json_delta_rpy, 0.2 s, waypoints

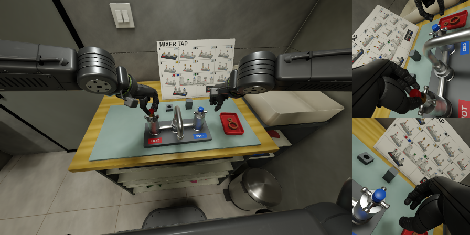R 447 -188 143, 0 0 -100, 100 -1 0, 20, tips 13 23 105, 20 56 105, 5 56 105, -8 34 55, -18 33 50. L 436 50 153, 0 0 -100, -73 69 0, 11, tips 13 -27 105, 21 -49 106, 4 -51 106, -9 -35 47, -18 -35 42. Base. Head -6 48. Camera 132 -8 444, 67 -7 -74, -10 -99 0

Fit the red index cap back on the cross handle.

{"right": {"position": {"x": 0.1, "y": 0.1, "z": -0.1}, "rotation": {"roll": 0.1, "pitch": 0.0, "yaw": 0.0}, "thumb": {"thumb_x": 0.5, "thumb_y": 0.0, "thumb_z": 0.3}, "index": {"index_x": -0.1, "index_y": 0.5, "index_z": -0.2}, "middle": {"middle_x": 0.0, "middle_y": -0.2, "middle_z": -0.1}, "ring": {"ring_x": 0.0, "ring_y": 0.1, "ring_z": 0.2}, "little": {"little_x": 0.2, "little_y": 0.1, "little_z": -0.3}}, "left": {"position": {"x": 0.2, "y": 0.8, "z": -2.5}, "grip": 0.00, "thumb": {"thumb_x": 1.3, "thumb_y": -12.5, "thumb_z": -4.0}, "index": {"index_x": -1.2, "index_y": 5.6, "index_z": -2.1}, "middle": {"middle_x": 0.6, "middle_y": 6.1, "middle_z": -2.7}, "ring": {"ring_x": -0.2, "ring_y": -0.2, "ring_z": -0.2}, "little": {"little_x": 0.3, "little_y": 0.0, "little_z": -0.1}}}
